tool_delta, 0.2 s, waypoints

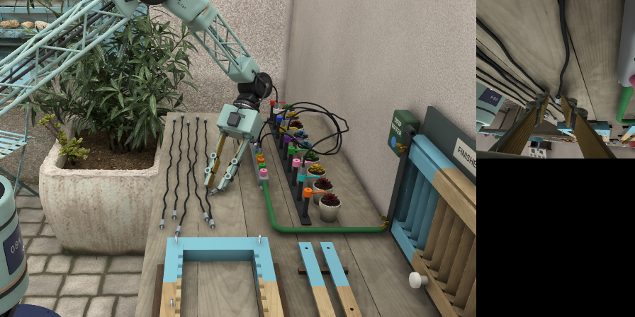R -29 727 1271, -32 71 -63, 89 0 -45, 35. Base. Camera 756, 2 45 89, 100 -5 0

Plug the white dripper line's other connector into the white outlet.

R493499509500500500501 B500500500
